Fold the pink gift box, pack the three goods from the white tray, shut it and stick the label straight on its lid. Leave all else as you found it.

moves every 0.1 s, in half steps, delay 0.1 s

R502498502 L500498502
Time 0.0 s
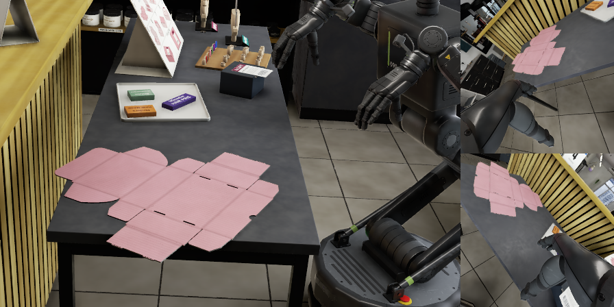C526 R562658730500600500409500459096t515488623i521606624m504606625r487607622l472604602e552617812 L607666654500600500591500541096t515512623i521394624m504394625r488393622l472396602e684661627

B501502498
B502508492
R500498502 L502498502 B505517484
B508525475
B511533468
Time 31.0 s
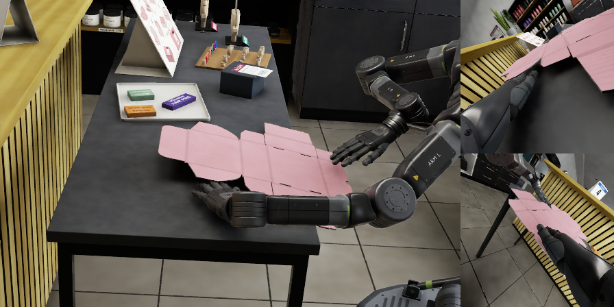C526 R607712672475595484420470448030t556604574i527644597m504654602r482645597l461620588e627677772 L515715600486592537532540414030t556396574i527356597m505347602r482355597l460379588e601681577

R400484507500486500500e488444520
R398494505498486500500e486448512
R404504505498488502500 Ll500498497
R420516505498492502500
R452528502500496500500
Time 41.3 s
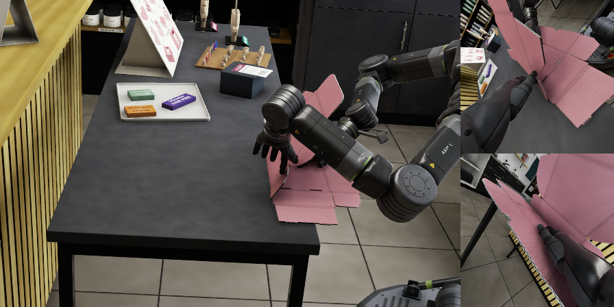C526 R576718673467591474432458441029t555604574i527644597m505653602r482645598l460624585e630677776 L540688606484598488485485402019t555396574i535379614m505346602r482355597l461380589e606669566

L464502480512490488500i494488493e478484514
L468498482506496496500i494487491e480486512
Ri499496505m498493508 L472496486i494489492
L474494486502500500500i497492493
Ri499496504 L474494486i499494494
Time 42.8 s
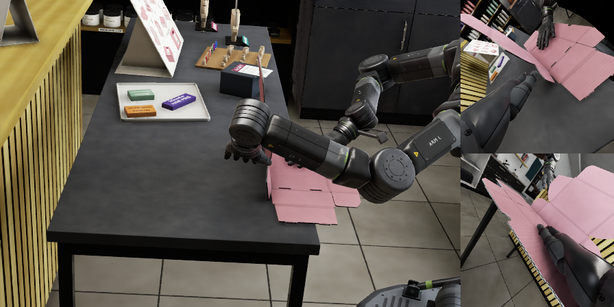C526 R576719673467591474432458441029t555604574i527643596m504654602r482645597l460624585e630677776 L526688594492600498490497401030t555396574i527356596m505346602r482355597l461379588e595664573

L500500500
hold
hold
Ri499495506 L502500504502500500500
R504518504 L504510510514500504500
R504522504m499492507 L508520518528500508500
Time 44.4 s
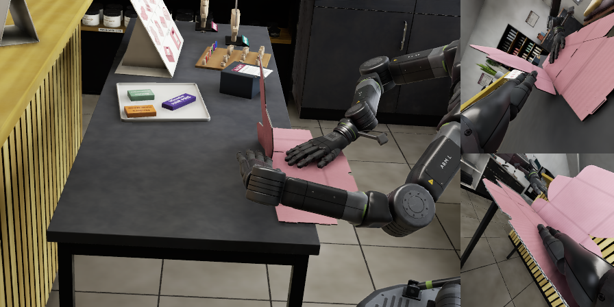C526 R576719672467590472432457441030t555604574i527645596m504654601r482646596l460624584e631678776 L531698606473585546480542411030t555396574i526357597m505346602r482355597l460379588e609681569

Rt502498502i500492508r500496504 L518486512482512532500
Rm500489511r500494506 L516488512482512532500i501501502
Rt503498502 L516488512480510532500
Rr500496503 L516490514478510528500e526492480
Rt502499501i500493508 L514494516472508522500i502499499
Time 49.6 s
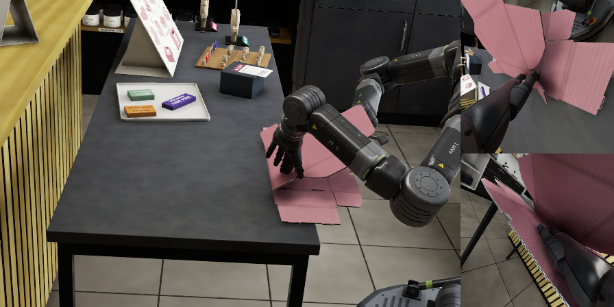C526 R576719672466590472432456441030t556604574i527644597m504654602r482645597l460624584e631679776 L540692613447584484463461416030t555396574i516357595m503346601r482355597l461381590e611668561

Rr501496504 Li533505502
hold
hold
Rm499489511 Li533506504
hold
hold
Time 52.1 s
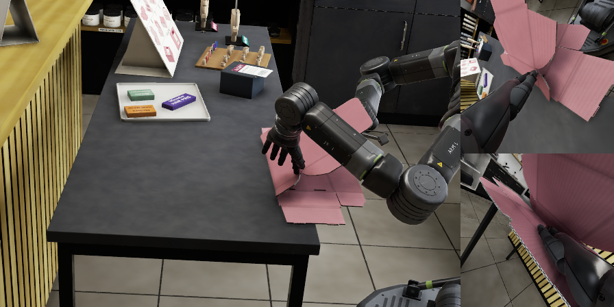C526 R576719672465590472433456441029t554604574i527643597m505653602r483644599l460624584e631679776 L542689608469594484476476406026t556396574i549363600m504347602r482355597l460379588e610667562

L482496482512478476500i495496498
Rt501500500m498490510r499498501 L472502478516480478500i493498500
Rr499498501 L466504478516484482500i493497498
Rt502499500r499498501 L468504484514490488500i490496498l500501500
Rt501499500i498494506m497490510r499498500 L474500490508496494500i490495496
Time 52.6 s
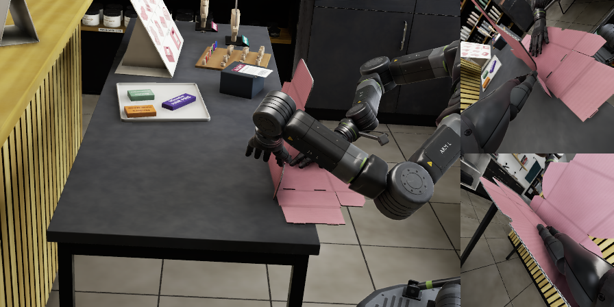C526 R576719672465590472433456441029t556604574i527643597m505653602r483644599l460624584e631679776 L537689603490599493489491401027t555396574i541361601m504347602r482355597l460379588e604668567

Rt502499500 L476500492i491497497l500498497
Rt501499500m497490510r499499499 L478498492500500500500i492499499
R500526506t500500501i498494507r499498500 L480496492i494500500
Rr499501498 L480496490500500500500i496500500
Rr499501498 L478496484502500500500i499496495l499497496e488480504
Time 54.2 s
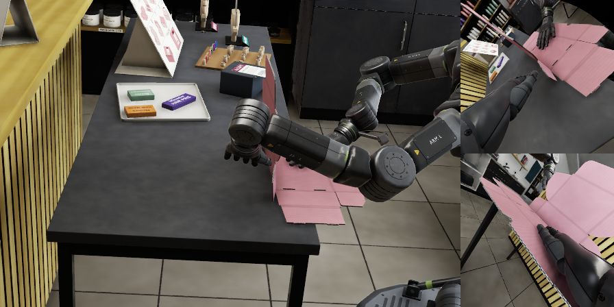C526 R576719672466590472433456441030t555604574i527644597m504654602r482645597l460624584e631679776 L526688594492600497490497401028t555396574i526359600m504347602r482355597l460379588e595663573

Rt502499501
Rm497488511 L500500502
Li501495494
Rt500499501i499493508r501498502
Li501495494
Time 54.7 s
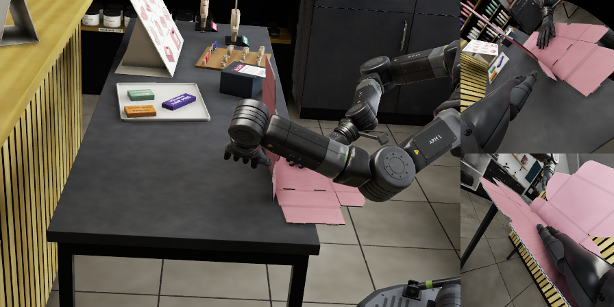C526 R576719672466590472433456441030t556604574i527644597m505653602r482645597l460624584e631679776 L526688594492600497490497401027t555396574i526361602m504347602r482355597l460379588e595663573

Lt510507504i499501501m500502502r500501501
Rt500499501i499493507m497488512r500498503 Lt523531520i497513512m500512511r501506506l500498497
Ri499494506 Lt515561538i496526519m500526518r503514513l503503504
Lt482585546i496528518m499532517r504521517l507509509
Rt501499501i499493507m497489511 Lt441587533i497519511m499527512r504526516l509511510
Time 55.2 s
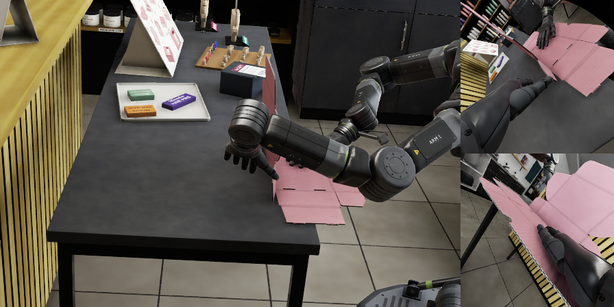C526 R576719672466590472433456441030t555604574i527644597m505653602r482645597l460624584e631679776 L526688594492600497490497401049t577435600i523378616m504365617r484364606l462381590e595663573

Rt500500501 Lt444561513i498510504m500519506r502518510l508512509
Lt467527501i499505502m500514503r501514506
Lt490513497i500502501r501509503l502505503
L504498500t495505498
Rt500499501 L532494490
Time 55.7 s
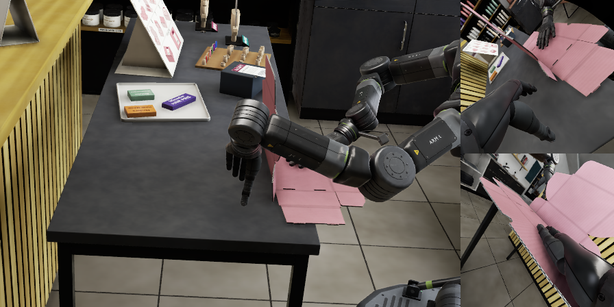C526 R576719672466590472433456441029t555604574i527644596m504654602r482645597l460624584e631679776 L526688594492600497490497401096t519509624i521395624m504393625r487391621l472398604e595663573

Rm497488512 L566492479t497502499
L592492473e591486417
L602496479e613436403
Rt501499501i499493508r500498502 L596502497e613380411
Rt502499501e486488490 L584510517e595334439
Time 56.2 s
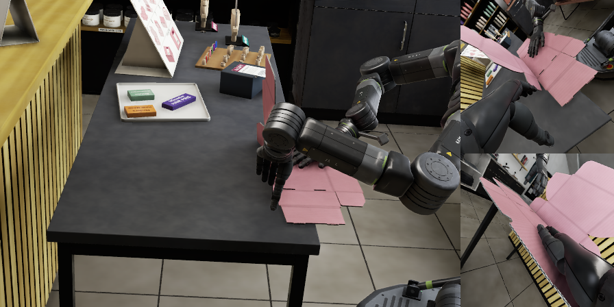C526 R576719672466590472433456441030t555604574i527643597m504653602r482645597l460624584e631679776 L545687589491600497490496401096t515512623i521394624m504394625r488392621l472399604e612658558

Rm497488511 L572518535502496500500e570340473
Rt501499501i499493507r501498502 L565524559504490502500
Rt498500501i499494506 L551526580506486504500
L533526598504486504500
Rt500499501i499493507 L517522606504486502500
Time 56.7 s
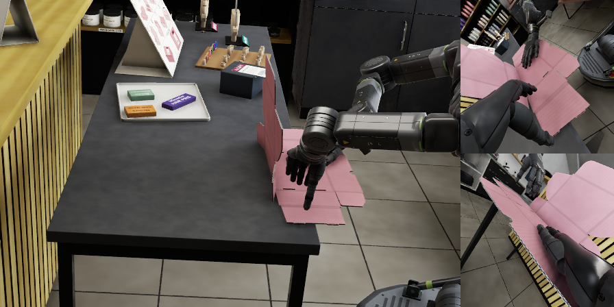C526 R576719672466590472433456441030t555604574i526644597m504653602r482645597l460624584e631678776 L561692603490599498496497400096t515512623i521394624m504394625r488393621l472399604e630626550

Rt500499501 L503520610504486502500
Rr501497503 L495520612504486504500
L487520612504486504500
Rt501499501 L483520592504486504500
Rt500500501r501497503 L486528554e474600524
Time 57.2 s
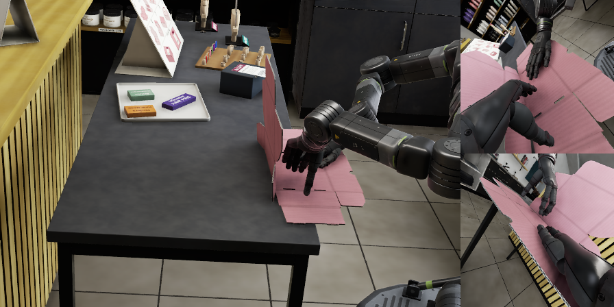C526 R576719672466590472433456441030t554604574i526643597m504653602r482645597l460624584e631678776 L561697630487599499508500400096t515512623i521394624m504394625r488393621l472399604e622646551

Ri500493508r501497504 L494534518e496536508
Rt499500501 L500536502e504514502
Rt497501501 L500526500
Rt496501501i500493507m497489511 L500526498
Ri500494506
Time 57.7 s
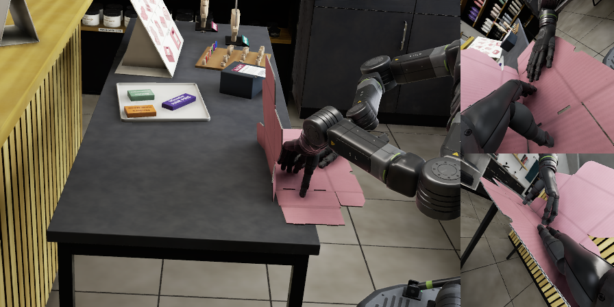C526 R577719672466590472432456441029t554604575i526644597m504653602r482645598l460624584e631678776 L560702635485599500511502401096t514513622i521394624m504394624r488393621l472399604e619659554

Rt498500500r501497503 Lm501499501
Ri500492507 Lt501498501
Rt500499500m498488512
Lm501498502
Rt500500501i500491509
Rt501500501 Lt501498500
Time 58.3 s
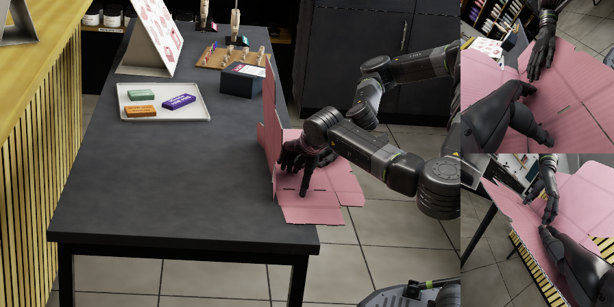C526 R576719672466590472432456441029t551605574i527643596m504654602r482645597l460624584e631678776 L560702635485599501511502401096t515513623i521394624m504394624r488393621l472398604e619659554

Rt500500501 L498530498
L498532498t501497500
L498534498t501496501m500497501
L498536498
Rt499500500i500491509r500497504 Lt501494501m500497501
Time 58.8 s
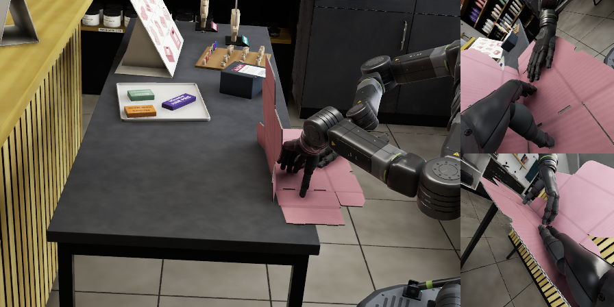C526 R576719672466590472432456441028t552605575i527643596m504654602r482645597l460624584e631678776 L560702635484599501511503401096t515514622i521394624m505395625r488393621l472398604e619659554

Lt501493502
Ri500491510 Lt501492502m499496501
Rt500499500r501497503
Rm498487512r501498503 Lt501493502m499496501
Rt500500501i501492509
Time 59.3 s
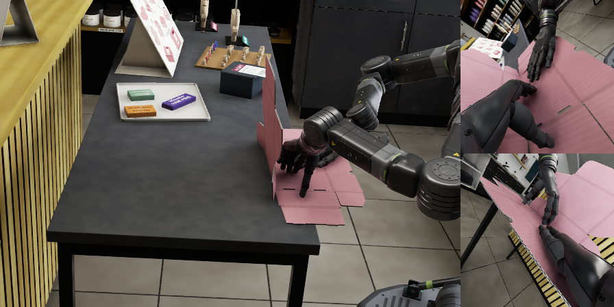C526 R577719672466590472432456441028t551605574i527644597m504654602r482645597l460624584e631678776 L560702635484599501511503401096t515514622i521394624m504395625r488393621l472398604e619660554

Rt503499500r501497503 Lt501494501m499495501
Rt502500500r500497504 L498536498496500496500
Rt500500501i500491509r500498502
Rt500500501i500490510r500498502
Rm498488512
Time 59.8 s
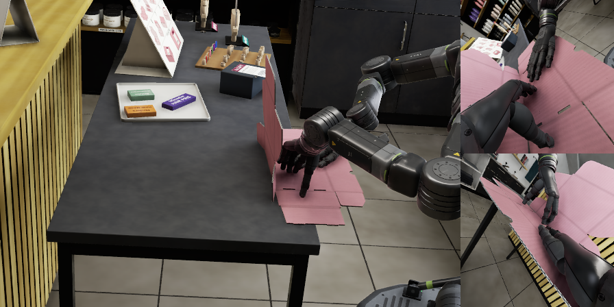C526 R576719672466590472432456441029t552605574i527644597m504653602r482645598l460624584e631678776 L560702634484599501511502401096t515513622i521394624m504394625r488393621l472398603e619659554

Rt499500500i500491508
Rr500497503
R498506506t500499500i500493507
R496470504t499500500i500492508
R522458494506496490500t503500500i500492508e472448502 Lm498495501
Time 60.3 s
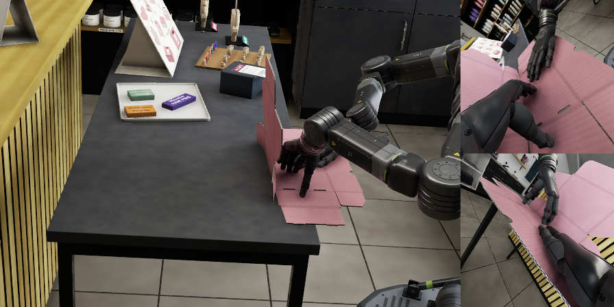C526 R577718672467590473432457441028t551605575i527643597m504653603r482644598l460624584e630678776 L560702634484599501511502401096t515513622i521394624m505394625r488393621l472398603e619659554

R564468479502486494500i500497503m498490508r500501499e488468506 Lt500494501
R600484469500478496500t504499500i500505495m501503497r500502498e502496506 L500536498
R606490465498476498500i500507493m502511490e508510502 L500534498
R608492465496474498500i500506493m502512489r500501498e506514498 L500534500
R606492465496474500500m501507492r500501499e504516494 Lt500495501m498495500
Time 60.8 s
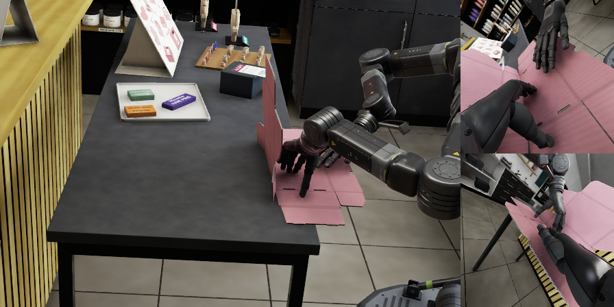C526 R594712667473592470439460432024t555604575i527640600m503646610r482644598l460624584e629673777 L560702634484599501511502401096t515513622i521394624m504393626r488393621l472397603e619659554

R602500465494474500500e510530492
R592512467490476502500i500501500e520544492 Lt500495501m497495500
R566536471486480504500m500501499e536560498
R534560480484486508500e552572502 Lm499499501
R500566492486492506500 L498534500m500501501
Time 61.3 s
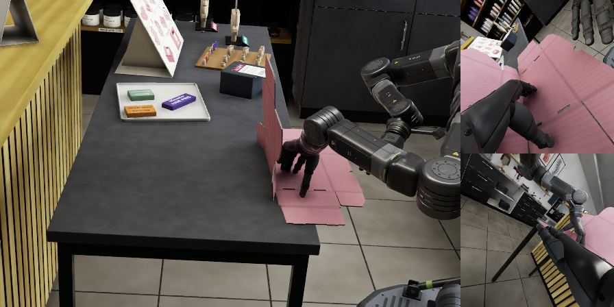C526 R618713658478589459455454424029t555604575i527644597m504653602r482645597l460624584e633682776 L560702634484599500511501401096t515513622i521394624m502389625r488393621l472397603e619659554

R474554502492498504500 Li500501500m501503501
R456526508 Lm502504501
R452498508502504498500 Lm502505502
R456468506506510494500l497498501 Li500503501m503506502
R466444500512514490500l495499500 L504536500i501504502m503508502
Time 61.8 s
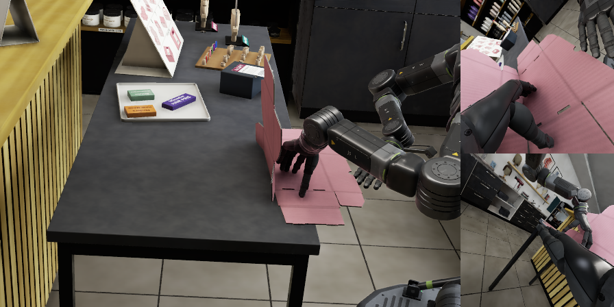C526 R615723657476585453460447425030t555604575i527643597m504653602r483645598l465624585e639689777 L559702634484599499512501401096t514513622i520393623m500388624r488393621l472397603e619660554

R470432496516518488500r497501499e432432473 L506536500i502505502m504509502
R462432494518520486500r496502497l492501498e424422463 L508538498t506495502i503503502m504510503
R454442490518520484500e428420457 L506540498t508495502m505510502
R448450488520518484500r499500500l499500500 Lt508495502i504502501m505511503
R442462491522518482500 Lt509494502m505511503
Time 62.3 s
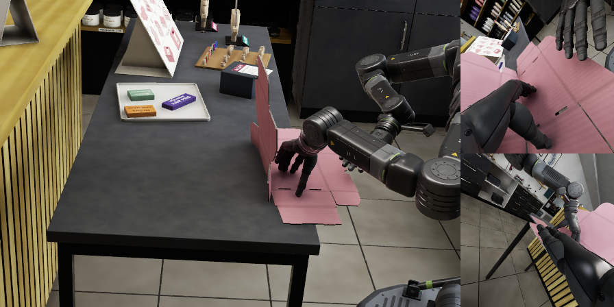C526 R606708657477591467445460427030t555604575i527643597m504653602r482645597l459623585e624674770 L559702635483599500512502401096t510514621i520395624m501390624r488393621l472397603e619659554

R440474493526516480500r500500501 Lt509494502m506512502
R448486490526516478500 Lt510494502m506513502
R458496486524520478500 Lt510494501
R470514486522522478500 Lt511494502m505513503
R478530488520518478500e487510444 Li502501500m505513503
